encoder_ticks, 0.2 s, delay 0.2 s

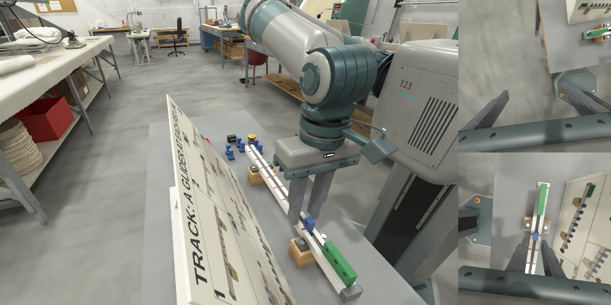R joints 114 -1 -101 96 -67 77 -1, 490 134 82, 0 0 -100, 100 5 0, 32. L joints 19 125 -2 118 128 -90 22, 348 493 239, 0 0 -100, 0 -100 0, 128. Torso joints 563. Base. Camera 686 381 416, -18 -82 -55, -97 23 -3
3341,2040,896,3137,1283,2922,2032,32,2261,3467,2027,3396,3503,1023,2299,128,563,0,0,2048

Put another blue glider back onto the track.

3354,2207,876,3282,1263,2918,2007,32,2262,3466,2025,3396,3502,1023,2298,128,564,0,0,2048
